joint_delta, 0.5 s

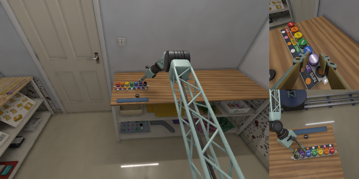R joints 6 75 49 49 43 -89, 1214 57 83, 40 48 -78, 76 -64 0, 41. Torso joints 208. Camera 66 205 870, 78 -5 -62, -6 -100 0

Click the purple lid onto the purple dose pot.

R508503519572493427490
